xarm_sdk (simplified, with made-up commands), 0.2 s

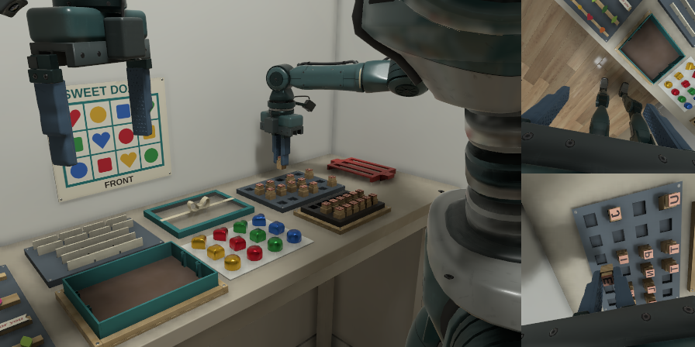R 412 -523 74, 0 0 -100, -87 49 -1, 17. L 384 162 295, 0 0 -100, 0 -100 0, 110. Base. Camera 91 515 398, 32 -89 -32, -94 -34 -1
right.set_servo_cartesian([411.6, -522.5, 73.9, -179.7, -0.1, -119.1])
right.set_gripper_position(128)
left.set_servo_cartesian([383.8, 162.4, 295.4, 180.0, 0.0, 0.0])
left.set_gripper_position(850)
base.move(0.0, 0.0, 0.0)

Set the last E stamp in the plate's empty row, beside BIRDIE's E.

right.set_servo_cartesian([382.2, -485.6, 76.9, -179.9, -0.1, -119.2])
right.set_gripper_position(0)
left.set_servo_cartesian([383.6, 162.3, 295.5, 180.0, 0.0, 0.0])
base.move(-0.1, 0.0, 0.0)
